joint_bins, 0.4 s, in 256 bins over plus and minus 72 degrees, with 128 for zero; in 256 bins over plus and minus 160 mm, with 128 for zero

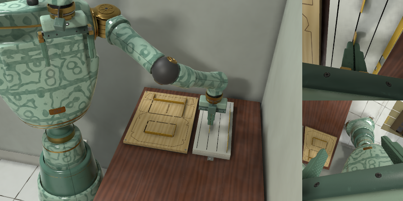R joints 135 2 -93 82 -88 116 -138, 344 56 513, 0 0 -100, 0 -100 0, 110. L joints 80 17 121 86 -57 -73 55, 259 608 40, -1 1 -100, 57 82 0, 1. Torso joints 429. Base. Camera 1180 -36 961, -75 30 -59, 37 93 0

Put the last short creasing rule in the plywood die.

128 128 128 128 128 128 128 255 136 120 126 150 133 125 117 0 128 128 128 128
